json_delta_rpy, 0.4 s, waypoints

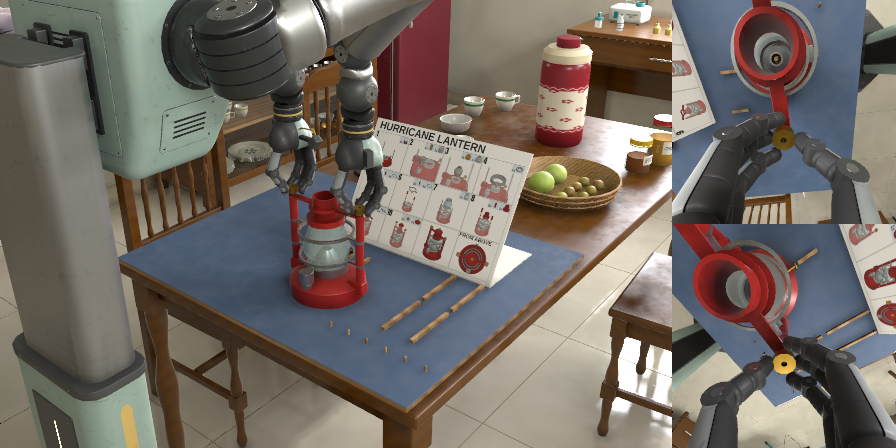R 471 -100 238, 0 0 -100, 88 -47 0, 20, tips 0 -19 146, 23 8 146, 0 18 147, -23 8 146. L 468 81 238, 0 0 -100, -98 21 0, 20, tips 0 19 145, 23 -8 147, 0 -18 147, -23 -9 147. Base. Camera -575 -951 863, 68 59 -44, 65 -76 -3

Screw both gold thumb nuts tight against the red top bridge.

{"right": {"position": {"x": -0.1, "y": 1.9, "z": -0.7}, "rotation": {"roll": 0.1, "pitch": 0.0, "yaw": -30.0}, "grip": 0.04, "thumb": {"thumb_x": 0.0, "thumb_y": 4.0, "thumb_z": -1.0}, "index": {"index_x": 0.0, "index_y": -0.3, "index_z": -0.1}, "middle": {"middle_x": 0.0, "middle_y": -6.8, "middle_z": -1.9}, "ring": {"ring_x": 0.0, "ring_y": -0.1, "ring_z": -0.3}}, "left": {"position": {"x": -0.2, "y": 0.2, "z": -0.8}, "rotation": {"roll": -0.1, "pitch": 0.1, "yaw": -30.0}, "grip": 0.04, "thumb": {"thumb_x": 0.0, "thumb_y": -4.4, "thumb_z": -1.3}, "index": {"index_x": 0.0, "index_y": 0.2, "index_z": 0.2}, "middle": {"middle_x": 0.0, "middle_y": 9.0, "middle_z": -3.2}, "ring": {"ring_x": 0.0, "ring_y": 0.5, "ring_z": 0.1}}, "base": {"forward": -0.2, "left": 0.0, "turn_left": 0.0}}
